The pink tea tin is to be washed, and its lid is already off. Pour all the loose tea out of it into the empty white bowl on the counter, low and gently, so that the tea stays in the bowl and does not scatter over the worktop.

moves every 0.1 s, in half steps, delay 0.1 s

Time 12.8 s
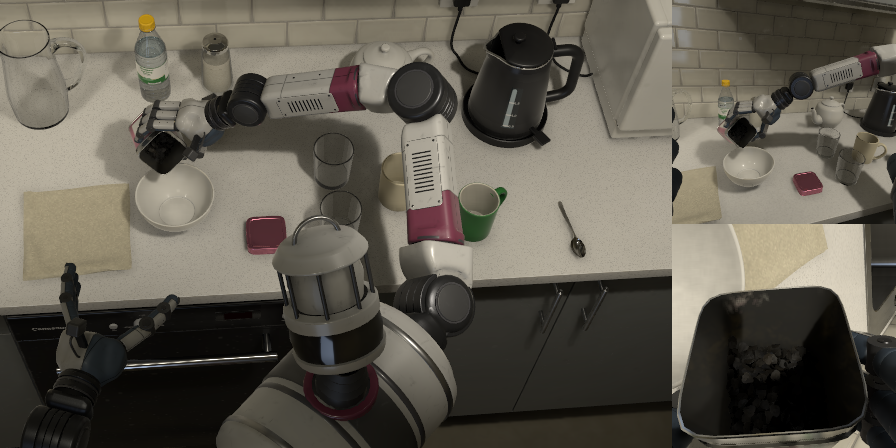C556 R441892553426566511435425511068t500453645i523539647m500539647r477539647e555825527 L442830434524507597597497477126t500576645i523426647m500426647r477426647e416837300

hold
hold
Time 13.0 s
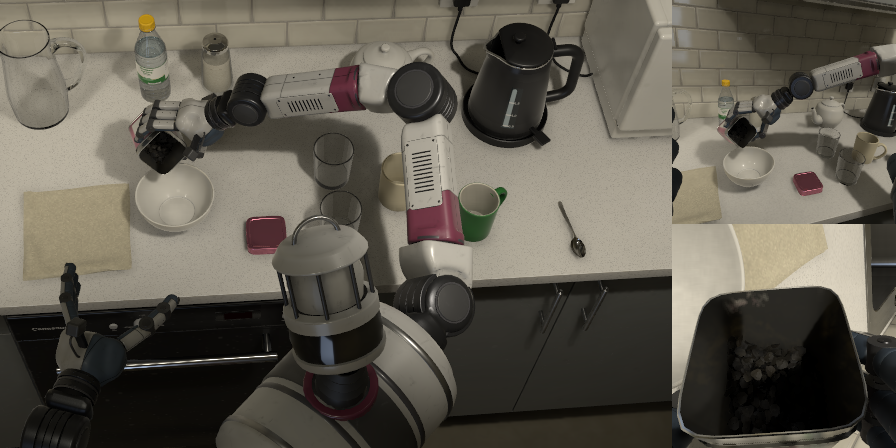C556 R441892553426566511435425511068t500453645i523539647m500539647r477539647e556825527 L442829434524507597597497477126t500576645i523426647m500426647r477426647e416837300

hold
hold
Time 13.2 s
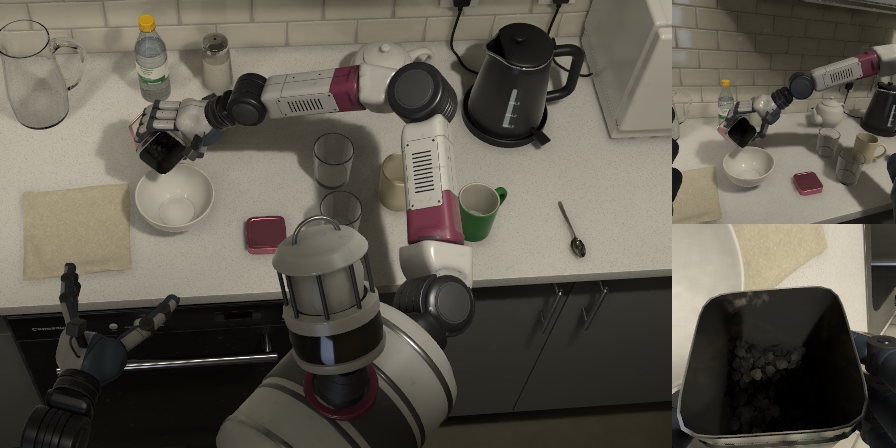C556 R441892553426566511435425511068t500453645i523539647m500539647r477539647e555825527 L442830434524507597597497477126t500576645i523426647m500426647r477426647e416837300

hold
R498496498508494501500
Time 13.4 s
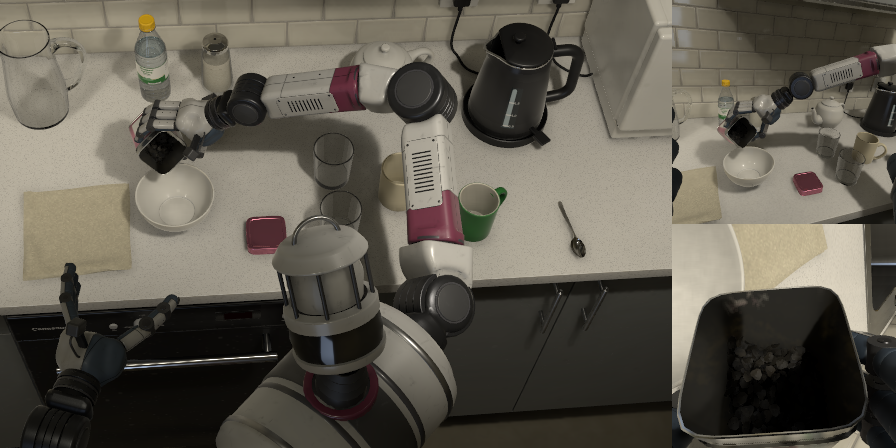C556 R441892553426566511435425511068t500453645i523539647m500539647r477539647e555825527 L442830434524507597597497477126t500576645i523426647m500426647r477426647e416837300

R495496495514488499500
R494496491522482498500
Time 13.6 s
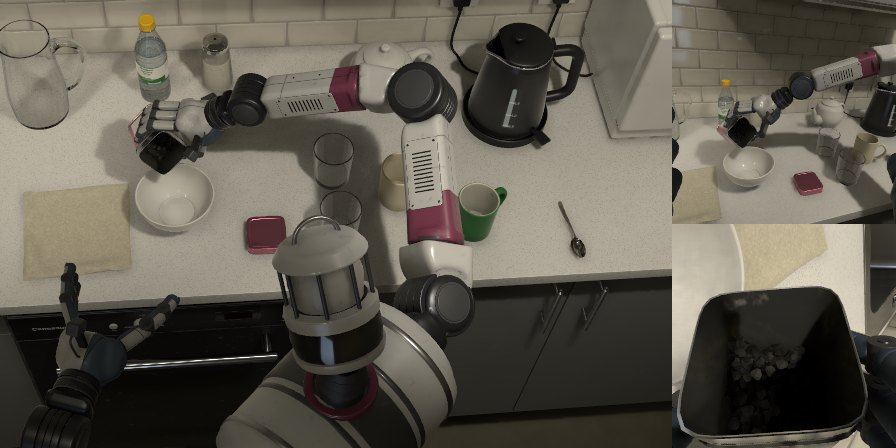C556 R440892553425566511434425504068t500453645i523539647m500539647r477539647e555825527 L442829434524507597597497477126t500576645i523426647m500426647r477426647e416837300

R494496487526478499500
R493496485531476502500
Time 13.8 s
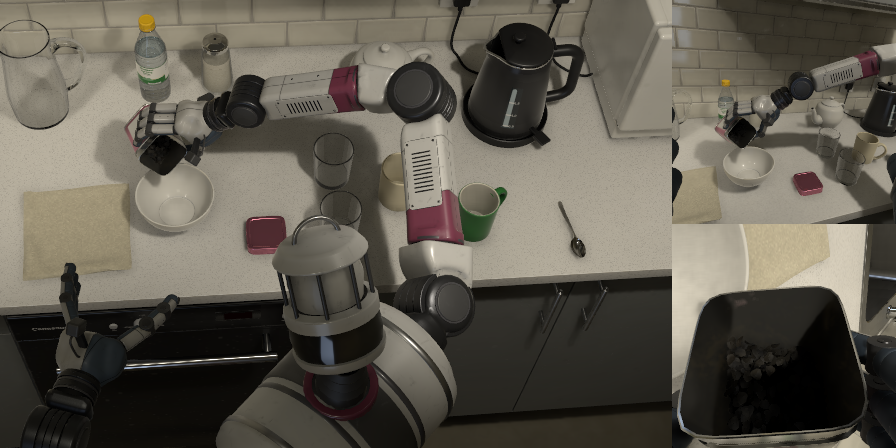C556 R439891552425565511434425492068t500453645i523539647m500539647r477539647e555825527 L442830434524507597597497477126t500576645i523426647m500426647r477426647e416837300

R495500485531476502500
R497500484529476503500e506502501
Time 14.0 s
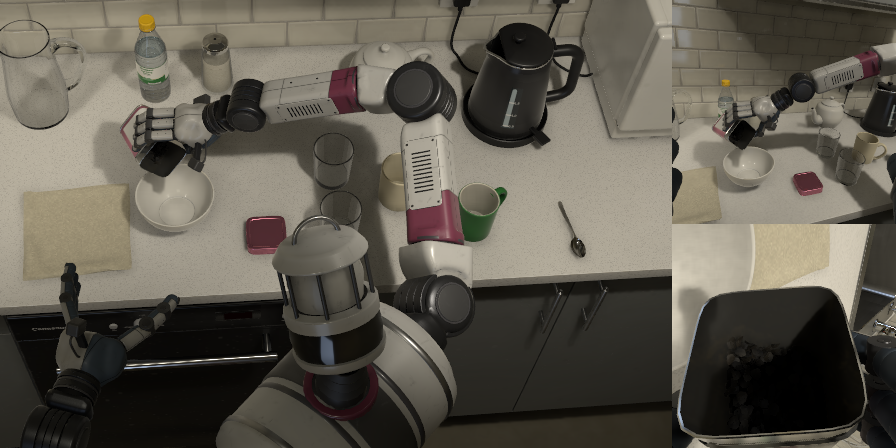C556 R439891550423563512436426477068t500453645i523539647m500539647r477539647e555824526 L442829434524507597597497477126t500576645i523426647m500426647r477426647e416837300

R499502482527478505500e502498500
R499502486525482506500e492478491
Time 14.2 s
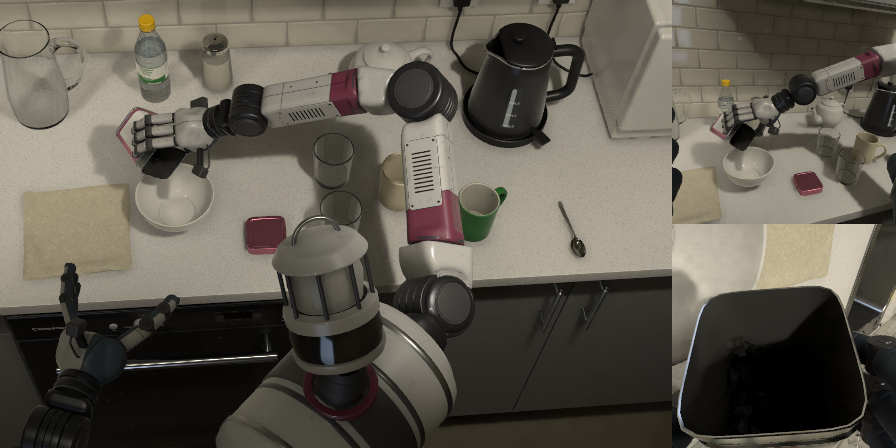C556 R438891548421560512440428465068t500453645i523539647m500539647r477539647e556824527 L442830434524507597597497477126t500576645i523426647m500426647r477426647e416837300

R499502482525482506500e476452480
R498504480523484504500e439418454
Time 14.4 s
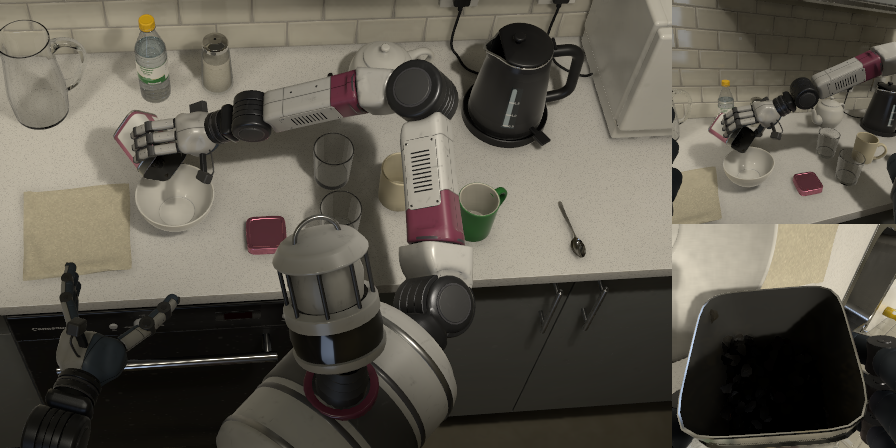C556 R438892547419558512444431454068t500453645i523539647m500539647r477539647e553819525 L442829434524507597597497477126t500576645i523426647m500426647r477426647e416837300

R501502486521486504500e427414444
R503496493521490506500e443442455
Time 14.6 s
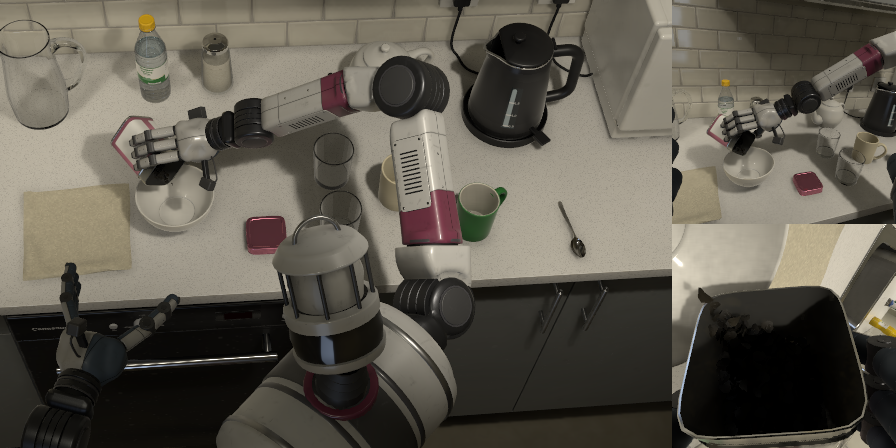C556 R438892545418555512448434446068t500453645i523539647m500539647r477539647e545810519 L442830434524507597597497477126t500576645i523426647m500426647r477426647e416837300

R504500491519490507500
R504504491518490507500
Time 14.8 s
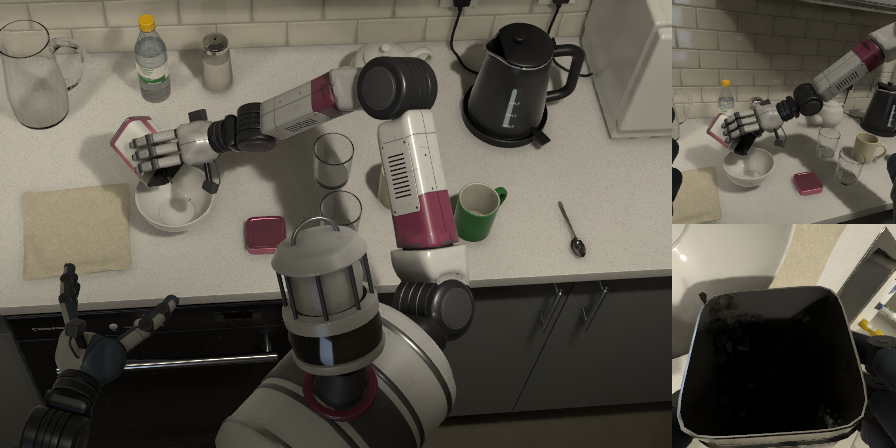C556 R439892544416552513452437439068t500453645i523539647m500539647r477539647e542807516 L442829434524507597597497477126t500576645i523426647m500426647r477426647e416837300

R504504489518490509500
R504504489518492509500
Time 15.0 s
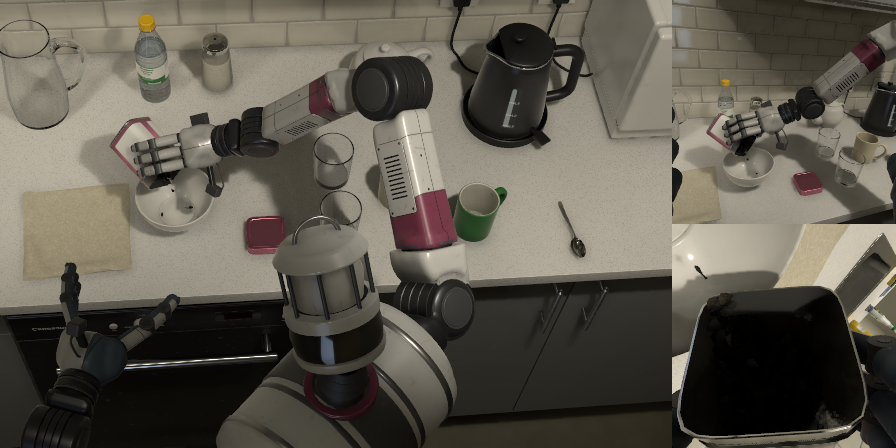C556 R439892543414549513456440433068t500453645i523539647m500539647r477539647e540806515 L442830434524507597597497477126t500576645i523426647m500426647r477426647e416837300

R504504489518492509500
R506504489518492509500
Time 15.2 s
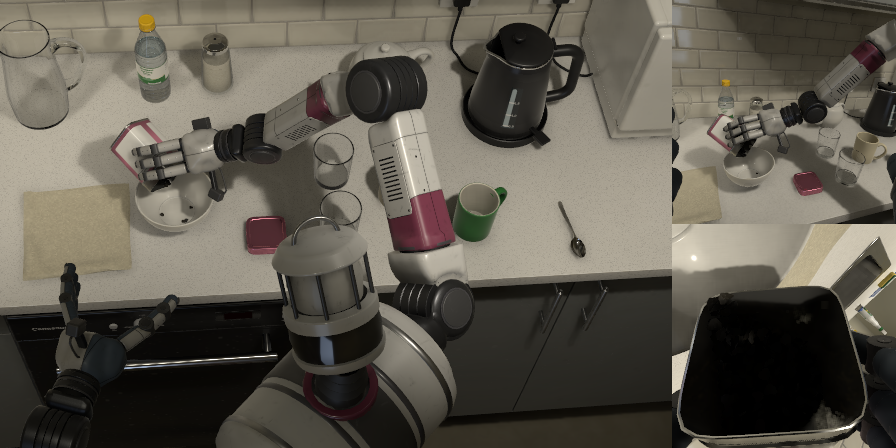C556 R439893542412545513460443428068t500453645i523539647m500539647r477539647e537805514 L442829434524507597597497477126t500576645i523426647m500426647r477426647e416837300

R506504489518494511500
R506502489516494511500
